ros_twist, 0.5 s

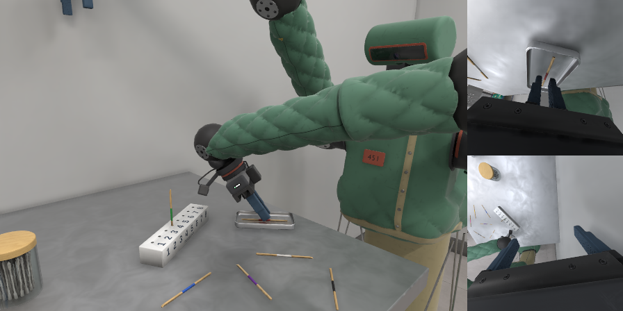R 767 -548 501, 0 0 -100, 0 -100 0, 110. L 543 -150 24, -36 45 -82, -77 -63 0, 14. Camera 1103 281 345, -70 -67 -25, -69 72 0

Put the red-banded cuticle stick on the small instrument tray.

right_twist: {linear: {x: -0.001, y: 0.000, z: 0.001}, angular: {x: 0.00, y: 0.00, z: 0.00}}
right_gripper: {position: 0.110}
left_twist: {linear: {x: -0.016, y: 0.014, z: 0.169}, angular: {x: -0.24, y: -0.20, z: 0.00}}
left_gripper: {position: 0.027}
